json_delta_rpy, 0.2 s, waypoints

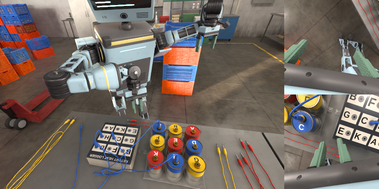R 388 -112 212, 25 -3 -97, -13 -99 0, 26. L 328 376 439, 1 0 -100, 0 -100 0, 110. Base. Camera 904 -326 710, -74 35 -58, 45 89 -4

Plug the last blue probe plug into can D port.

{"right": {"position": {"x": -29.0, "y": -46.6, "z": -13.6}, "rotation": {"roll": 1.6, "pitch": 11.4, "yaw": 0.2}}, "left": {"position": {"x": -0.1, "y": 0.5, "z": -0.2}}, "base": {"forward": 0.1, "left": 0.1, "turn_left": 0.0}}
